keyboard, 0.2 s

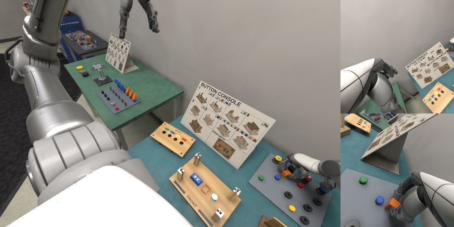R 549 668 289, 0 100 0, -31 0 95, 15, tips 15 32 134, 25 64 135, 6 63 135, -11 44 66. L -99 137 524, 0 100 0, -77 0 -64, 104, tips 9 10 133, 25 -112 135, 7 -113 135, -11 -113 131. Base. Head 50 44. Camera 1517, 0 70 71, 100 0 0

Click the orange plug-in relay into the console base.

R> a4 r28 s1 q1 x15 thumb 0 0 -1 middle 1 0 1 ring 0 1 -3
